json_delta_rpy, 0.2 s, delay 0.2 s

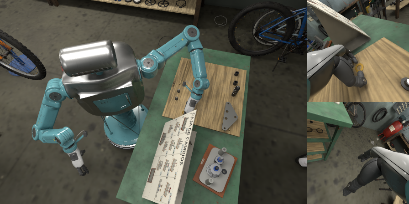R 425 -226 17, -10 0 -100, 100 0 -10, 96, tips 15 -12 123, 21 106 124, 4 106 125. L 298 399 5, -11 -18 -98, -86 52 0, 17, tips 17 -24 106, 17 -69 108, 6 -43 74. Base. Camera 741 138 1026, -49 8 -87, 26 96 -6

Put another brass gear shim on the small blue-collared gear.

{"left": {"grip": 0.11, "thumb": {"thumb_x": 0.6, "thumb_y": -2.0, "thumb_z": 0.0}, "index": {"index_x": 1.2, "index_y": 2.6, "index_z": 0.1}}}
